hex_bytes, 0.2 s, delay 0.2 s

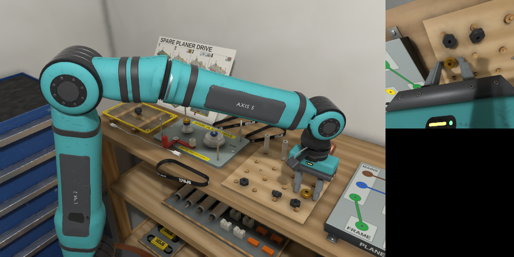R 282 579 618, 0 100 0, -77 0 64, 42. Camera 612, -2 51 86, 100 5 0

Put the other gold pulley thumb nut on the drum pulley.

8007FE8058097E881DFC6
